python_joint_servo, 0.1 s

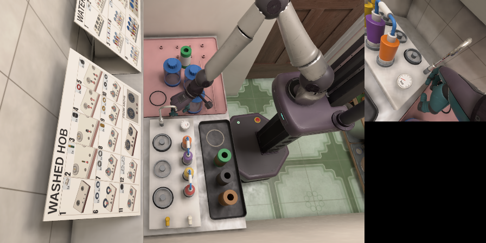R joints 36 51 30 105 -12 -3 -28, 578 -40 890, 1 1 -100, 95 30 1, 13, tips 17 26 107, 18 65 108, 6 43 74, -9 40 66, -21 39 60. Torso joints 748. Base. Camera 663 402 1881, -8 -37 -92, -99 14 3
arm.servo_j([0.633, 0.896, 0.526, 1.835, -0.201, -0.048, -0.495])
arm.gripper.move(0.013)
arm.move_thumb(0.017, 0.026, 0.107)
arm.move_index(0.018, 0.065, 0.108)
arm.move_middle(0.006, 0.043, 0.074)
arm.move_ring(-0.009, 0.040, 0.066)
arm.move_little(-0.021, 0.039, 0.060)
torso.move(0.748)
base.move(0.000, 0.000, 0.000)

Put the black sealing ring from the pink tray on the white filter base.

arm.servo_j([0.668, 1.020, 0.547, 1.608, -0.236, 0.079, -0.525])
arm.gripper.move(0.007)
arm.move_thumb(0.018, 0.031, 0.107)
arm.move_index(0.018, 0.063, 0.108)
arm.move_ring(-0.010, 0.040, 0.065)
